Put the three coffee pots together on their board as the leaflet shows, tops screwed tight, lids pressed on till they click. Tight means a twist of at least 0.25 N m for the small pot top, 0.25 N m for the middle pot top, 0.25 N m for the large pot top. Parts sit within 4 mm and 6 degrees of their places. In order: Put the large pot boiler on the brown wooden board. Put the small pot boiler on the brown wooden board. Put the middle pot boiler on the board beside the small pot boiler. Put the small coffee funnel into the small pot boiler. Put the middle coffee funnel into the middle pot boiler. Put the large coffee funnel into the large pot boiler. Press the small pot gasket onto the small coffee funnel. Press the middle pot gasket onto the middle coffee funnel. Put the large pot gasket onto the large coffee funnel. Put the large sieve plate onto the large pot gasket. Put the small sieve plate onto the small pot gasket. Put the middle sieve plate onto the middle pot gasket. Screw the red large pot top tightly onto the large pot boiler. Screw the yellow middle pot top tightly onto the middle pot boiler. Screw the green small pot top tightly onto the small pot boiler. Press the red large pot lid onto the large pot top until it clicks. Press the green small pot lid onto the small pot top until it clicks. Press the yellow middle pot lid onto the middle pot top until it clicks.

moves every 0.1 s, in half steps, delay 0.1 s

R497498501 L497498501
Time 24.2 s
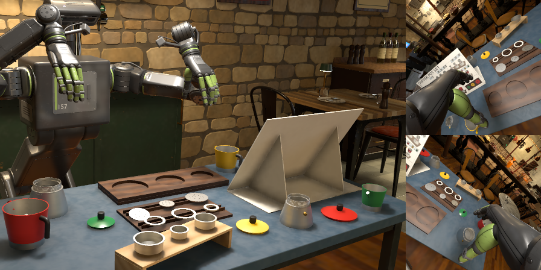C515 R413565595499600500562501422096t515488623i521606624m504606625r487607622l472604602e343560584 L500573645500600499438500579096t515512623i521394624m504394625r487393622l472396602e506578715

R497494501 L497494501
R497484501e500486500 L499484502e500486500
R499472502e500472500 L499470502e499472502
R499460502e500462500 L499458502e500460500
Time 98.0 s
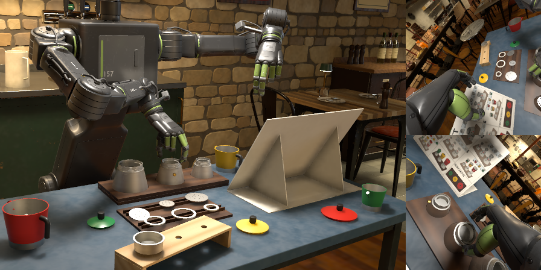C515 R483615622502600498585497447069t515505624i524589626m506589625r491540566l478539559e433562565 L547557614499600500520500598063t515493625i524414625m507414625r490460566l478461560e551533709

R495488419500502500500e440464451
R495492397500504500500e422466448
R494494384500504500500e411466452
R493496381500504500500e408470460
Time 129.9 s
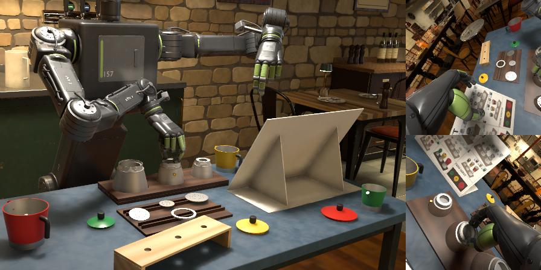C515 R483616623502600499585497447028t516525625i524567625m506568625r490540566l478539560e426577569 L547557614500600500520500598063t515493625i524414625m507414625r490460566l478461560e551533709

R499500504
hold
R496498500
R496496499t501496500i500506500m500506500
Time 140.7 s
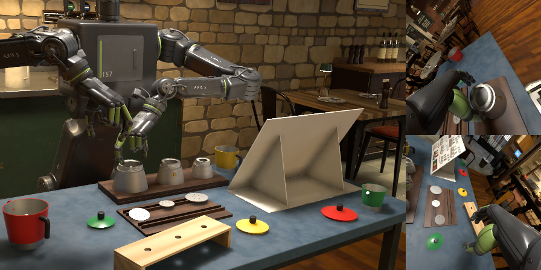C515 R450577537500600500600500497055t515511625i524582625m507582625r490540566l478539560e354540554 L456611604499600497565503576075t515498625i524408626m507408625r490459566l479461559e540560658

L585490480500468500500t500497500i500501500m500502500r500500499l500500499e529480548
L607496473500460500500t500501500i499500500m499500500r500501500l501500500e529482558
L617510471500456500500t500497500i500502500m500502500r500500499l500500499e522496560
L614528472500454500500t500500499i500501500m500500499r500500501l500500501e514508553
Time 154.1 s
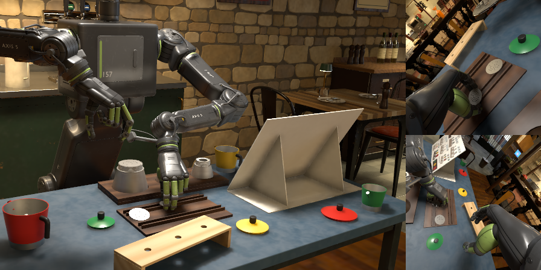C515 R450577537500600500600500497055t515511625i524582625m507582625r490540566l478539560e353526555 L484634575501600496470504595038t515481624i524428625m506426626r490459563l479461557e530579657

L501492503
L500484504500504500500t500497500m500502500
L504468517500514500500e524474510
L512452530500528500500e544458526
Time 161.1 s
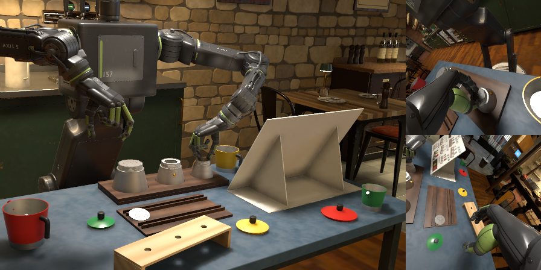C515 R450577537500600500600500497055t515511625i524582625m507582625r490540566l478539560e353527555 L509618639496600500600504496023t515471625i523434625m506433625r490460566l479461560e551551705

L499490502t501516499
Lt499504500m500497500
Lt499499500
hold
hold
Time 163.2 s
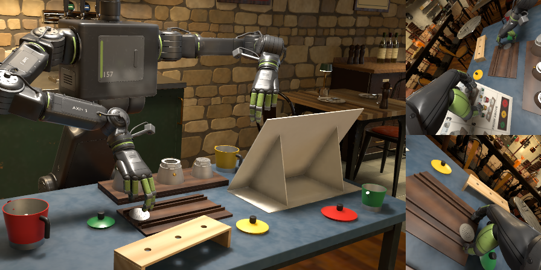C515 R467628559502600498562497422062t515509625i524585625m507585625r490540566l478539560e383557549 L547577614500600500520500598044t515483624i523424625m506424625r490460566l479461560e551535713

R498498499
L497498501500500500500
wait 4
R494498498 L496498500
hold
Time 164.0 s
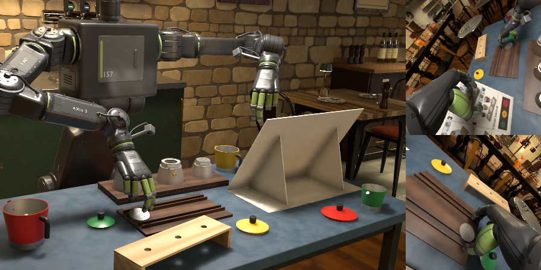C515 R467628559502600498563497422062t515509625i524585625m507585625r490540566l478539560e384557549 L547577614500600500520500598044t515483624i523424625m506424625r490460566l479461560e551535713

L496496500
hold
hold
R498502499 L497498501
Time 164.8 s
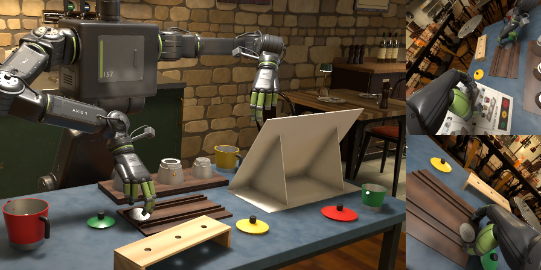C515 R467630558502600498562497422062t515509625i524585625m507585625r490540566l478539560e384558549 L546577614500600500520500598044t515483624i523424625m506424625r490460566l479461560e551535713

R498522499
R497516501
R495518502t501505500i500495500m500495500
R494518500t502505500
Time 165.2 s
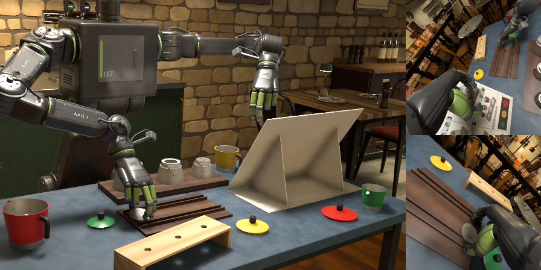C515 R468633558502600497562496422062t513508624i524585625m507585625r490540566l478539560e385560550 L546577615500600500520500598044t516483624i523424625m506424625r490460566l479461560e551535713

R494518500500502500500t502505500i500495500m500495500
R494518498498504499500i500499500m500499500r500500499
R494516498t503505501m500499500r500500498l501500498
Rt503505501i500499500r500500497
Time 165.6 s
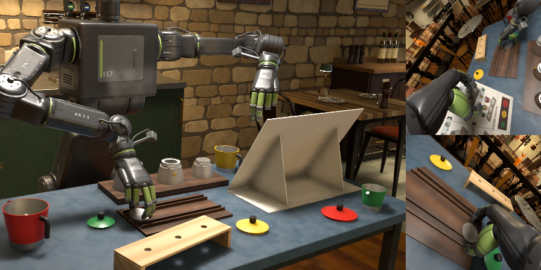C515 R468633558501600498561498421056t512509623i524580625m506580625r490540566l478539560e385560550 L547577614500600500520500598044t515483624i523424625m506424625r490460566l479461560e551535712

Ri500499500l500500498
hold
Rr500501499l500501499
Rt503505501
R494510498
R494504500e500498500
R498488510m500499500
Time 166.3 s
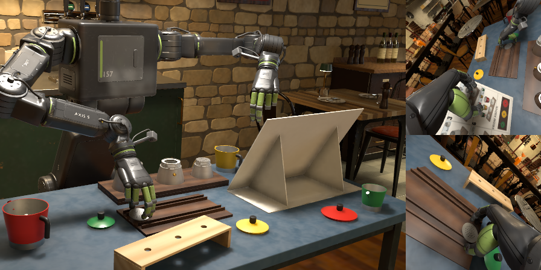C515 R468633558501600498561498421055t512510624i524580625m506580625r490541563l478540557e385560550 L546577614500600500520500598044t515483624i523424625m506424625r490460566l479461560e551535712

R503468525497496497500
R510446551499490497500t501503500i500499500
R515434572498488499500t500501500r500500502l500500502
R519434589498484499500e551482496
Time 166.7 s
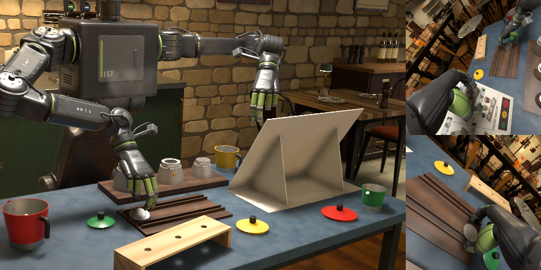C515 R469625566502600498564497423049t515515625i524579625m506579625r490541563l479540557e389557549 L547577614500600500520500598044t516483624i523424625m506424625r490460566l479461560e551534713

R520440596500482500500t500499500r500500502e564486501
R523452601502482501500l500499501e576494508
R525464606500482500500r500499501e588504517
R526480609500482500500e595512527
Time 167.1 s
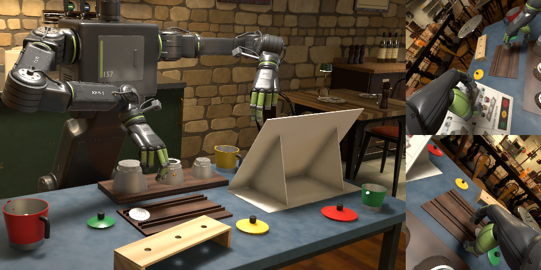C515 R474614584503600498573497431049t515515625i524579625m506579625r490541565l478540559e400555549 L547577614500600500520500598044t515483624i523424625m506424625r490460566l479461560e551535713

R526492613502482501500
R524500613500484500500l501500500
R523502606500484500500
R517506584500486500500e568518546
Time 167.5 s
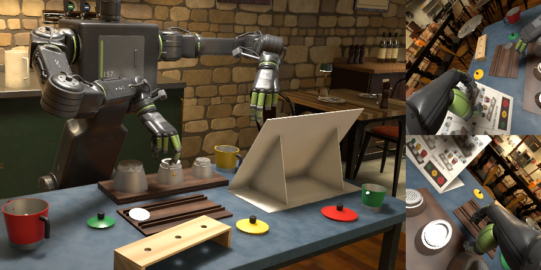C515 R480612608503600498581496441050t515514625i524579625m506579625r490540566l478539559e421560557 L547577614500600500520500598044t516483624i523424625m506424625r490460566l479461560e551535713

R511510560500490500500e547510533
R504510534
R501508513
R499504502
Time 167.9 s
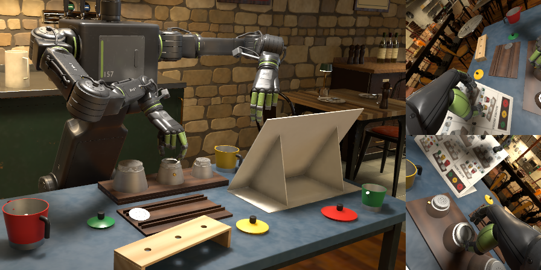C515 R484614622502600498585497448050t515514625i524579625m506579625r490540566l479539559e432563565 L547577614500600500520500598044t516483624i523424625m506424625r490460566l479461560e551535712

hold
hold
hold
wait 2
R496494499
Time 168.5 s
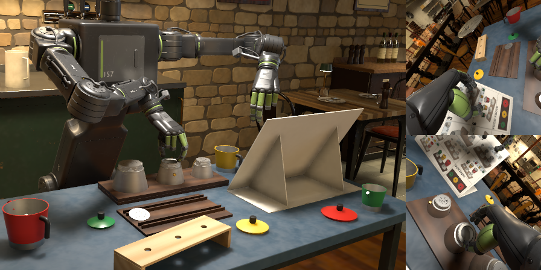C515 R484614623503600498585497448050t515514625i524579625m506579625r490540566l479539559e432564566 L547577614500600500520500598044t516483624i523424625m506424625r490460566l479461560e551535712

R494488493
R491478475500504500500
R485472456500508500500t500494500i500506500m500506500
R478468429502512501500t500489500i500511500m500511500
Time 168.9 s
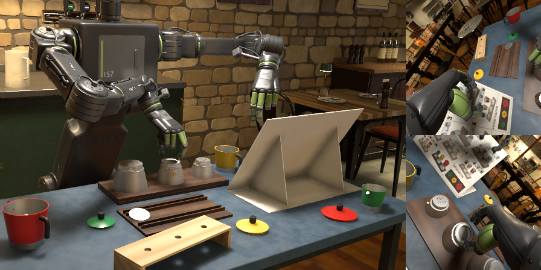C515 R483612620503600498585497447050t515514625i524579625m506579625r490540566l479539559e431562564 L547577614500600500520500598044t515483624i523424625m506424625r490460566l479461560e551535712

R473468410502514501500e426464447
R469472398500516500500e416460450
R468480395499518502500e410466456
R469496398501518503500
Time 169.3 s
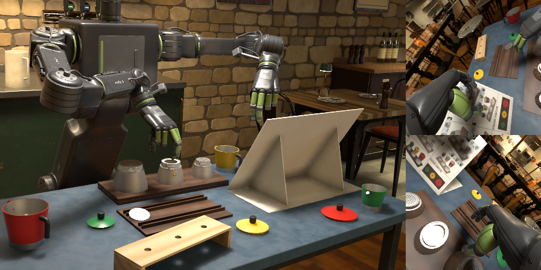C515 R477605599502600498577498437071t515504625i524590626m506590625r490540566l479539559e410554551 L546577614500600500520500598044t516483624i523424625m506424625r490460566l479461560e551535712

R470516400502518501500
R473538405500518500500
R473556410500518500500
R475566417500518500500e444514500
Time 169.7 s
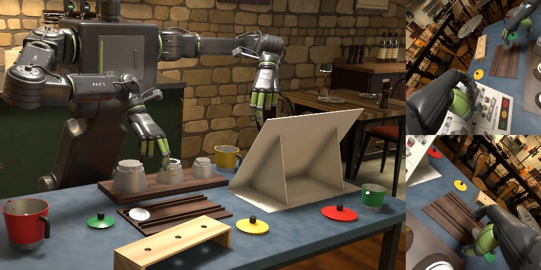C515 R472609580501600499569499428072t515503625i524590626m506590625r490540566l479539559e396554548 L547577614500600500520500598044t516483624i523424625m506424625r490460566l479461560e551535713

R475570421500516500500
R480562436500514500500
R484550453500512500500
R490532470
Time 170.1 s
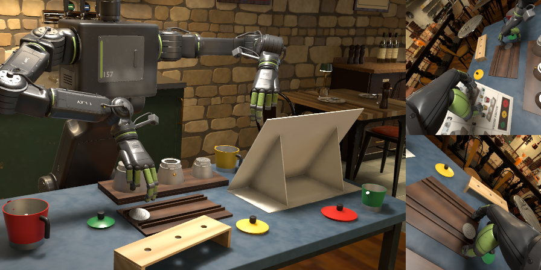C515 R467625562500600500559500420072t515503625i524590626m506590625r490540566l479539559e384559549 L547577614500600500520500598044t515483624i523424625m506424625r490460566l479461560e551535713

R494518487
R497506497
hold
R497498501500502500500
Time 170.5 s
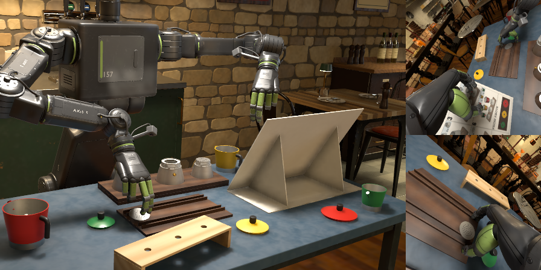C515 R466629559500600500558500419072t515503625i524590626m506590625r490540566l479539559e383560550 L547577614500600500520500598044t515483624i523424625m506424625r490460566l479461560e551535713

hold
hold
R499502502
R499508502
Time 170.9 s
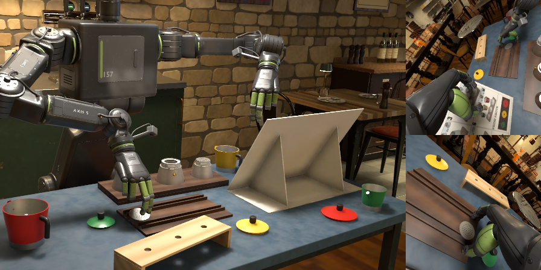C515 R466629559500600500557500418072t515503625i524590626m506590625r490540566l479539559e384560550 L547577614500600500520500598044t515483624i523424625m506424625r490460566l479461560e551535713

R499514504
R499518504
R499516502
R499514502
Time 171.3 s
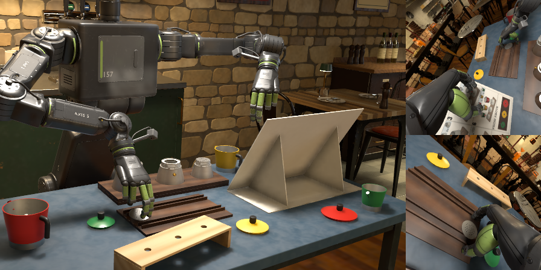C515 R466633560500600500557500418072t515503625i524590626m506590625r490540566l479539559e384562550 L547577614500600500520500598044t516483624i523424625m506424625r490460566l479461560e551535713

R497508501
R497504501e504498500
Re503496499
hold
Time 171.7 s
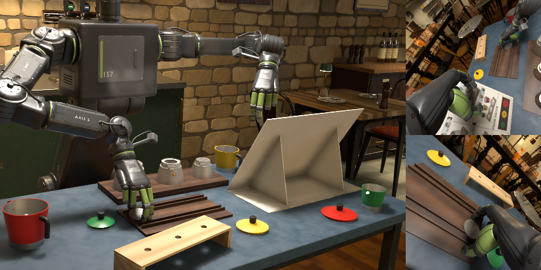C515 R466635560500600500557500418072t515503625i524590626m506590625r490540566l479539559e385562550 L547577614500600500520500598044t515483624i523424625m506424625r490460566l479461560e551535713

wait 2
Rt500501500
R497500503
R493500506m500501500
R492500510
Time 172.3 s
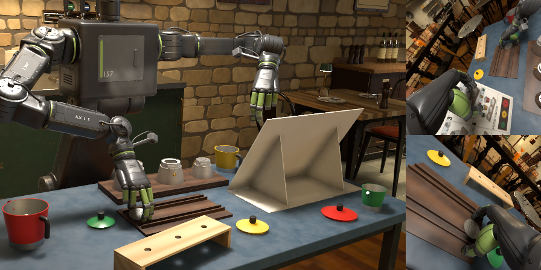C515 R466635560500600500557500418071t515504625i524590626m506590625r490540566l479539559e385562551 L547577614500600500520500598044t515483624i523424625m506424625r490460566l479461560e551535713

R489500511
R489500511
R489500511t501499499
R491500512m499499500
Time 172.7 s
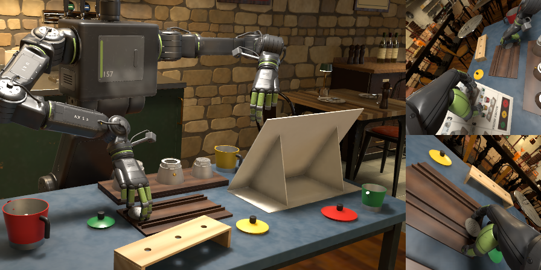C515 R465635562500600500557500418071t515504624i524590625m506591625r490540566l479539559e384563551 L547577614500600500520500598044t515483624i523424625m506424625r490460566l479461560e551535713

R491500512
R490498509m500498500
R490498509t499500501
R493496508
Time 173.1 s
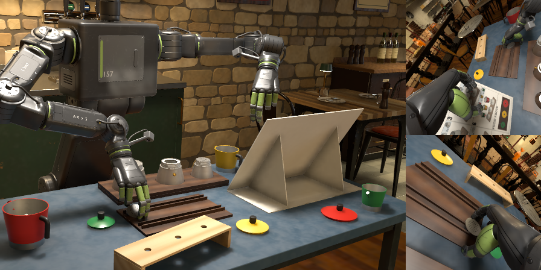C515 R463635564500600500557500418072t516503624i524590625m506590625r490540566l479539559e383563551 L547577614500600500520500598044t515483624i523424625m506424625r490460566l479461560e551535713

R495492507
R497488503
R497486501
R498486499
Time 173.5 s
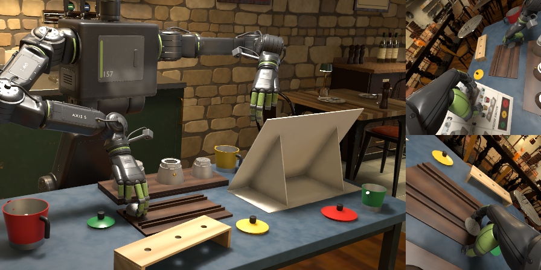C515 R462633565500600500557500418071t515504625i524590625m506590625r490540566l479539559e383563551 L547577614500600500520500598044t516483624i523424625m506424625r490460566l479461560e551535713

R500484500
R500482500e502486494
R501482496498500499500
R503484493497500497500
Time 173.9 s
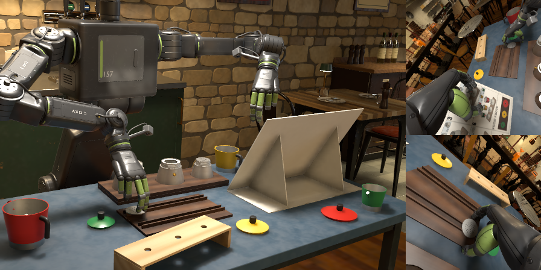C515 R463630565500600500557500418071t515504625i524590625m506590625r490540566l479539559e383561550 L547577614500600500520500598044t515483624i523424625m506424625r490460566l479461560e551535713

R503488493497500497500
R502492494496500499500
hold
hold
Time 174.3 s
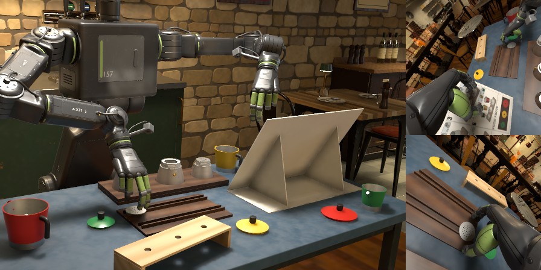C515 R464628563501600497557497418071t515504625i524590625m506590625r490540566l479539559e383560550 L547577614500600500520500598044t515483624i523424625m506424625r490460566l479461560e551535713

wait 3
R498502499t500503500i500495500m500496500
R499506497501500498500
R501510498t500503500
R501516496501498498500t500499500i500500499m500499500
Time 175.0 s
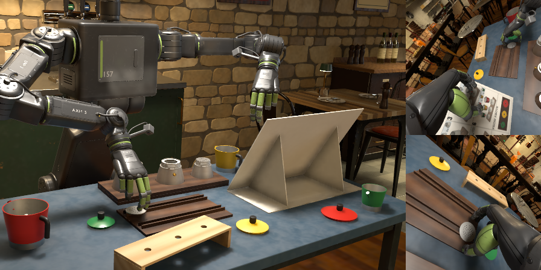C515 R464630563502600498557497418065t515506625i524586625m506586625r490540566l479539559e383561550 L547577614500600500520500598044t515483624i523424625m506424625r490460566l479461560e551535713

R501518498t500502500i500499500m500499500r500500499l500500499
R498518499i501500500r500500501l500500501
R497514501i500498501m500499500r500500499l500500499
R497508501t500503500i500495500m500495500r500500501l500500501
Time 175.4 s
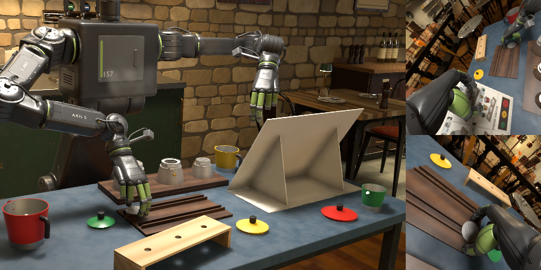C515 R464634562502600498558497419063t515508625i524585625m506585625r490540566l479539559e383563551 L547577614500600500520500598044t515483624i523424625m506424625r490460566l479461560e551535713

R497502501500502500500t500504500
Ri500496500m500495500
R498498499500504500500t500504500i500498500
Rt500504500
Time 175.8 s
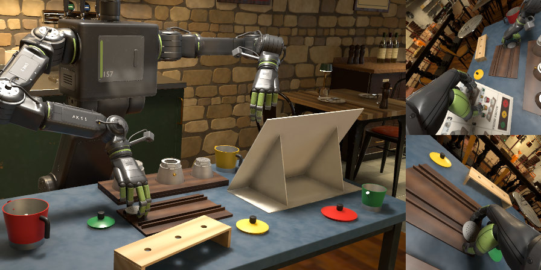C515 R464634562502600498557497418054t515511625i524580625m506580625r490540566l478539560e383563551 L547577614500600500520500598044t515483624i523424625m506424625r490460566l479461560e551535713

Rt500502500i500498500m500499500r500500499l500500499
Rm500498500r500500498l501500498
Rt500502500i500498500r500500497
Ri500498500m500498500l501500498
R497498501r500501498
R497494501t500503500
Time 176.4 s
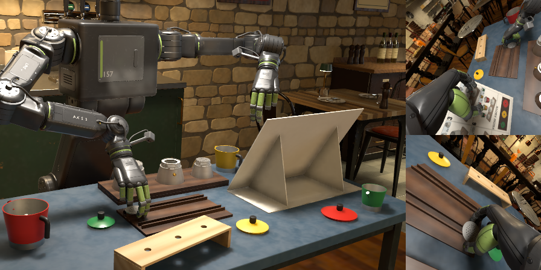C515 R464634562502600498556497417051t515512625i524578626m506579625r490540563l479539557e383564551 L547577614500600500520500598044t515483624i523424625m506424625r490460566l479461560e551535713

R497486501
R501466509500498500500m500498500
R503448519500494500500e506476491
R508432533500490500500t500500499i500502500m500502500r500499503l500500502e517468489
